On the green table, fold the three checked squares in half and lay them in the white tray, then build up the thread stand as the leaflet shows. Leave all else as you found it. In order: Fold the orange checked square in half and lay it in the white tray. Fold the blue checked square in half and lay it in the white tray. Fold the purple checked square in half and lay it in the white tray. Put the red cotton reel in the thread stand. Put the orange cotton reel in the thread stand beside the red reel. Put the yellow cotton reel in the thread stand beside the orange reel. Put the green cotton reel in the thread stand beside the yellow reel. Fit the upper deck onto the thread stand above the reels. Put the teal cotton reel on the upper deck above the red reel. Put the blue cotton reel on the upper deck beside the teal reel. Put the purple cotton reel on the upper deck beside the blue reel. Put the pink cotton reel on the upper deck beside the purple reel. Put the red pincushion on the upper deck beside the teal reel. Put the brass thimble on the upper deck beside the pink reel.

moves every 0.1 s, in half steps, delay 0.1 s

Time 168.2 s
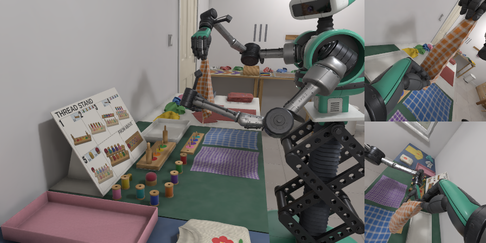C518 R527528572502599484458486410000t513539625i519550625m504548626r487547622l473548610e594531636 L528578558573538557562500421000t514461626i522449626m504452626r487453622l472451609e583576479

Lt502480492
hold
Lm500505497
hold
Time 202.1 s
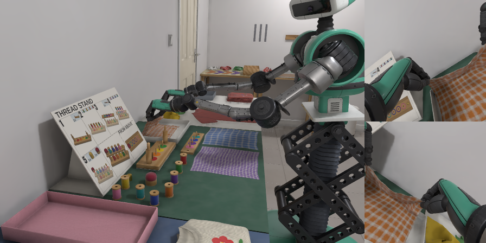C518 R479598619443582498418443509000t514539625i519550625m504547625r487547622l473548610e610568634 L468600568450582526578557473000t514457624i520449626m504455624r487453622l472451609e577572494

R529514492 L531514493
R529516492501500504500 L529516492501500504500
R528516493 L528518493
R528522493500500503500 L526520494503500503500
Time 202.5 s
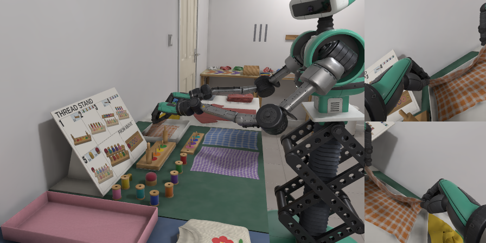C518 R485601617440580499420440509000t514539625i519550625m504547625r487547622l473548610e616574634 L474603567447580527576559474000t514457624i520449626m504455624r487453622l472451609e582578491

R525522493500500503500 L525520495
R523522494500500503500 L523522497503500503500
R519520495500502503500 L520522496
R516520495 L517522496
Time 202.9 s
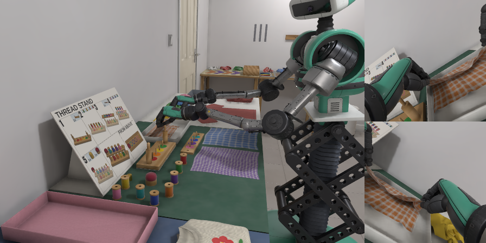C518 R490605616439579499421439509000t514539625i519550625m504547625r487547622l473548610e622579633 L479607566445579528575561474000t514457624i520449626m504455624r487453622l472451609e588582490

R513520494 L515520496
R512518498 L510518497
R509518498 L509518498
R507516499 L506514498
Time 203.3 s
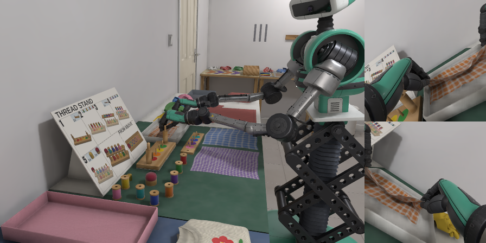C518 R493609615438578499422438510000t514539625i519550625m504547625r487547622l473548610e625582631 L482611565445579528575561475000t514457624i520449626m504455624r487453622l472451609e591584490

R506512498 L506512498
R504510499 L504510499
R503508497 L504508499
R503504500
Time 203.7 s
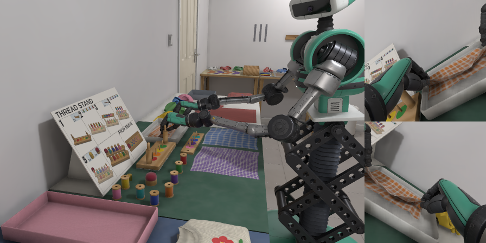C518 R494612615438578499422438510000t514539625i519550625m504547625r487547622l473548610e626583629 L483614565445579528575561475000t514457624i520449626m504455624r487453622l472451609e593586490

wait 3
L500500500
hold
R502502499500498500500t502517493i501490496m500498498r500502500l499502500 L501502502t502486494i500509496m501501499r500498500l500498500
R503504497t501505497i502500499m500507500r500508500l499505500 L503504500t502498498i501498500m500492501r500492500l498493501
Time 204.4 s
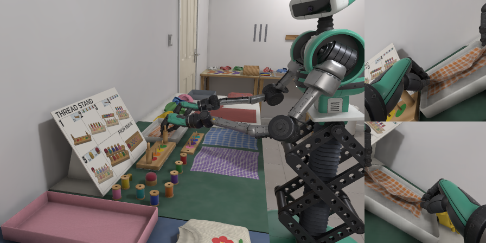C518 R495613615438578499422438510000t514539625i519550625m504547625r487547622l473548610e627583629 L484615565445579528575561475000t514457624i520449626m504455624r487453622l472451609e593586490

R504506499t501493499i501513500m500515500r500517500l499517500 L504506499498500501500t501511500i501489500m500481502r500483500l499484500
Rt500488500i499516500r499521501l499520500 Lt501515500i500484500m500484501r500482500l500483500
Rt500486501i499516500m500514501r500512500l500514500 Lt501516501i500488498m500484500r501488500l501487499
Rt500492500i500508500l501506499 L500500500t500509500i500491499m500493499
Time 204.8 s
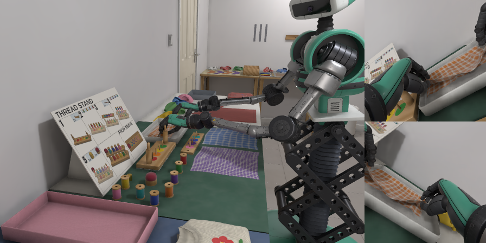C518 R495614615438578499422438509010t515534624i521560625m504559625r487562622l471563610e627583629 L484616565445578528574562474010t515465624i521441626m504440626r487438622l471437610e594586491

Rt500497500i500502500r501500499 Lt500503500i500497500m500496500r500498500l501497500
Rm500501500
Lt500499500
hold
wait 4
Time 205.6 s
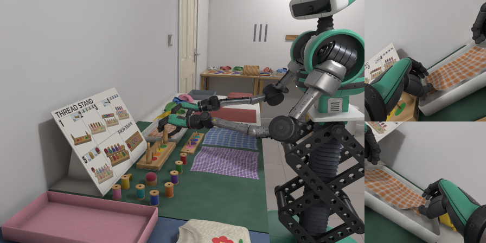C518 R495614615438578499422438509026t515526624i521567625m504567626r488567621l472569609e627583629 L484616565445578528574562474025t515473624i521433625m504433625r487432622l473430610e594586491

R506496498r500501500l500501500 L507494499t500501500
R515490496t500499500i500502500m500502500r500502500l500502500 L515490496t500502500i500498500m500499500r500498500l500498500
R526482494 L526482494
R532476492t500498500i500503500m500503500r500502500l500503500 L532476492502500499500t500502500i500498500m500497500r500498500l500497500e512504467
R532472492499500498500t500498500e523496528 L532470492500500497500t500502500m500498500e507500464
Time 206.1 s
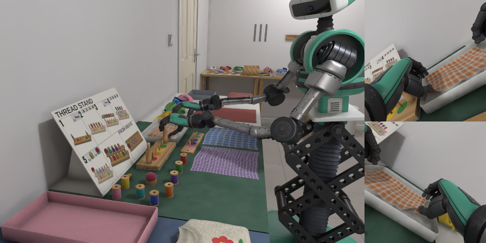C518 R498612614438578499422438509028t515526624i521568625m504568626r488569621l472570609e630584631 L487614564445578528574562474028t515475624i521432625m504432625r487431622l473429610e595587489

R529470492499500496500t500497500i500502500m500502500r500502500l500503500 L529470492499500496500t500503500i500498500m500497500r500498500l500498500e502496465
R526466494499500493500r500502500 L528466493498500494500t500502500
R526464494499500493500t500497500i500502500m500502500r500503500l500502500 L526466494497500493500t500502500i500497500m500498500r500497500l500498500
R523462494499500493500r500502500 L526464494497500493500
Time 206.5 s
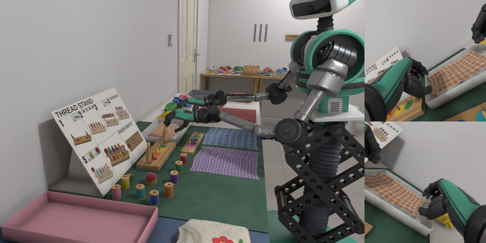C518 R504606612440580499420440510033t515523624i521571625m504571626r488571622l472574609e634583636 L493608562446580528576560474033t515477624i521430625m504429625r487429622l472427610e596587482

R523460494499500493500t500498500i500502500m500502500r500502500l500502500 L525460495497502493500t500502500i500498500m500498500r500498500l500498500
R521458494499498493500i500502500 L522458495497502493500t500502500
R519458495499498493500t500498500m500502500r500502500l500502500 L520458496498502494500t500502500i500498500m500498500r500499500l500498500
R513466497499498493500r500501500 L515464496499500496500i500499500
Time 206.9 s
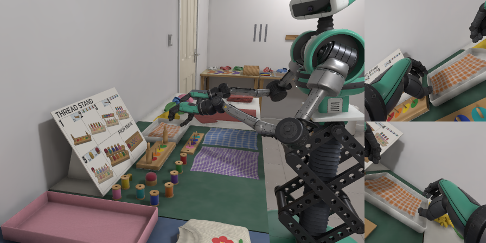C518 R509598611444583498418444510037t515521624i521573625m504573626r488574622l472575609e635580641 L498600561451583526579555473037t515479624i521427625m504427625r487427622l472425610e595585477

R509474498 L509474498499500496500
R504486499500500497500 L504486499
hold
R500498500
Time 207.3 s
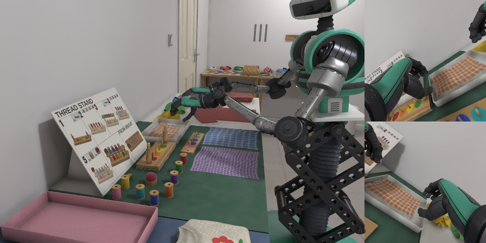C518 R511593611446584498416447509040t515519624i521574625m504574626r488575622l472577609e635578644 L500595561453585525580553472039t515480624i521426625m504426625r487426622l472423610e594584475

hold
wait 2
R510500500500500497500 L509498498499500498500t500501500r500499500
R522500498501500494500i500501500m500501500r500501500l500501500 L519500498497500497500i500499500m500499500l500499500
R536500497501502492500 L536500497495500494500
